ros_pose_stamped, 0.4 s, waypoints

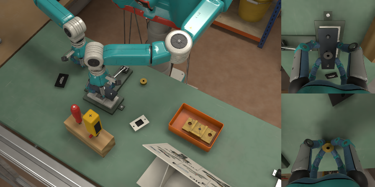R 401 -180 19, 1 0 -100, -81 -58 0, 24, tips 0 -19 122, 19 0 122, 0 18 122, -19 0 122. L 514 -4 73, 0 1 -100, 74 67 1, 54, tips 0 33 123, 34 0 122, 0 -34 122, -33 0 122. Base. Camera 1050 482 1130, -47 -27 -84, -48 88 -2
right_pose: {position: {x: 0.4011, y: -0.1801, z: 0.0187}, orientation: {x: 0.890, y: -0.456, z: 0.003, w: 0.000}}
right_gripper: {position: 0.0239}
right_thumb: {thumb_x: 0.0000, thumb_y: -0.0188, thumb_z: 0.1223}
right_index: {index_x: 0.0187, index_y: 0.0000, index_z: 0.1220}
right_middle: {middle_x: 0.0000, middle_y: 0.0185, middle_z: 0.1220}
right_ring: {ring_x: -0.0187, ring_y: 0.0000, ring_z: 0.1221}
left_pose: {position: {x: 0.5136, y: -0.0035, z: 0.0726}, orientation: {x: -0.405, y: -0.914, z: -0.004, w: 0.000}}
left_gripper: {position: 0.0537}
left_thumb: {thumb_x: 0.0000, thumb_y: 0.0333, thumb_z: 0.1225}
left_index: {index_x: 0.0337, index_y: 0.0000, index_z: 0.1225}
left_middle: {middle_x: 0.0000, middle_y: -0.0338, middle_z: 0.1223}
left_ring: {ring_x: -0.0331, ring_y: 0.0000, ring_z: 0.1225}
base: {forward: 0.0000, left: 0.0000, turn_left: 0.000}

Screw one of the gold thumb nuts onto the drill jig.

right_pose: {position: {x: 0.4017, y: -0.1800, z: 0.0182}, orientation: {x: 0.890, y: -0.456, z: 0.003, w: 0.000}}
right_gripper: {position: 0.0090}
right_thumb: {thumb_x: 0.0000, thumb_y: -0.0082, thumb_z: 0.1174}
right_index: {index_x: 0.0048, index_y: 0.0000, index_z: 0.1152}
right_middle: {middle_x: 0.0000, middle_y: 0.0030, middle_z: 0.1144}
right_ring: {ring_x: -0.0047, ring_y: 0.0000, ring_z: 0.1161}
left_pose: {position: {x: 0.5136, y: -0.0035, z: 0.0786}, orientation: {x: -0.404, y: -0.915, z: -0.003, w: 0.001}}
left_gripper: {position: 0.0392}
left_thumb: {thumb_x: 0.0000, thumb_y: 0.0181, thumb_z: 0.1175}
left_index: {index_x: 0.0107, index_y: 0.0020, index_z: 0.1144}
left_middle: {middle_x: 0.0020, middle_y: -0.0108, middle_z: 0.1145}
left_ring: {ring_x: -0.0120, ring_y: 0.0020, ring_z: 0.1154}
base: {forward: 0.0003, left: 0.0000, turn_left: 0.000}
